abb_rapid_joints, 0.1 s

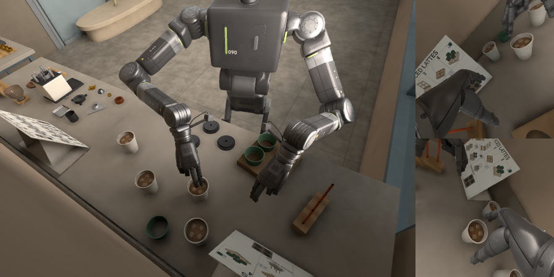R joints 67 35 -76 98 51 -60 35, 520 -78 151, 0 0 -100, 86 50 0, 96, tips 15 -9 124, 24 103 125, 7 103 126, -9 41 66, -21 39 59. L joints 37 31 -30 100 44 -78 5, 519 172 151, 0 0 -100, -87 49 0, 96, tips 15 9 124, 24 -103 125, 6 -103 126, -10 -41 66, -21 -39 59. Torso joints 387. Base. Camera 880 139 847, -58 -24 -78, -29 95 -9
T_ROB_R: MoveAbsJ [66.5,35.5,-76.3,98.2,50.8,-60.4,35.0], vmax, fine, tool0;
T_ROB_R: g_MoveTo 96.0;
T_ROB_R: Set_thumb [15.4,-9.2,124.0];
T_ROB_R: Set_index [24.0,103.2,125.2];
T_ROB_R: Set_middle [6.6,103.2,125.7];
T_ROB_R: Set_ring [-9.4,40.8,65.7];
T_ROB_R: Set_little [-20.9,39.4,59.1];
T_ROB_L: MoveAbsJ [36.9,31.1,-30.3,100.2,43.5,-78.1,4.7], vmax, fine, tool0;
T_ROB_L: g_MoveTo 96.0;
T_ROB_L: Set_thumb [14.8,9.4,123.8];
T_ROB_L: Set_index [23.9,-103.2,125.2];
T_ROB_L: Set_middle [6.4,-103.2,125.6];
T_ROB_L: Set_ring [-9.6,-40.7,65.5];
T_ROB_L: Set_little [-21.2,-39.1,59.3];
Set_torso [386.8];
Set_base [0.0,0.0,0.0];

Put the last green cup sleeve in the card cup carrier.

T_ROB_R: MoveAbsJ [66.5,35.4,-76.3,98.0,50.9,-60.3,34.9], vmax, fine, tool0;
T_ROB_R: Set_thumb [15.4,-8.6,124.1];
T_ROB_R: Set_index [23.9,102.7,125.4];
T_ROB_R: Set_middle [6.6,102.8,125.7];
T_ROB_R: Set_ring [-9.4,40.8,65.8];
T_ROB_R: Set_little [-21.6,39.5,58.5];
T_ROB_L: MoveAbsJ [37.0,31.1,-30.3,99.9,43.5,-78.0,4.6], vmax, fine, tool0;
T_ROB_L: Set_thumb [14.9,9.5,124.2];
T_ROB_L: Set_index [23.8,-103.2,125.3];
T_ROB_L: Set_middle [6.4,-103.4,125.6];
T_ROB_L: Set_ring [-9.6,-40.6,65.0];
T_ROB_L: Set_little [-20.7,-39.1,58.6];
Set_base [2.3,0.2,0.0];
